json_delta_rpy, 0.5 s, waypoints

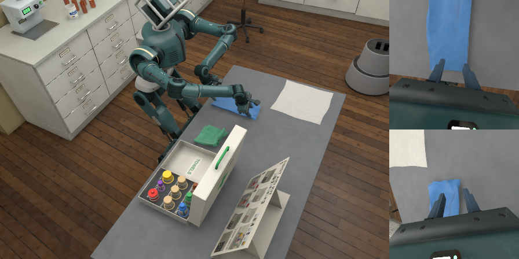R 612 -97 74, 19 39 -90, 21 -91 -35, 42. L 395 -61 74, 29 24 -92, -20 -93 -31, 43. Base. Camera 1055 -1300 1343, -38 56 -74, 87 49 -8

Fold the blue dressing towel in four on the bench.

{"right": {"position": {"x": -19.8, "y": -9.9, "z": 15.7}, "rotation": {"roll": -10.7, "pitch": -5.2, "yaw": 21.5}, "grip": 0.52}, "left": {"position": {"x": 26.0, "y": 49.9, "z": 17.1}, "rotation": {"roll": -12.1, "pitch": -3.3, "yaw": -20.1}, "grip": 0.52}, "base": {"forward": 0.0, "left": -0.2, "turn_left": 0.0}}
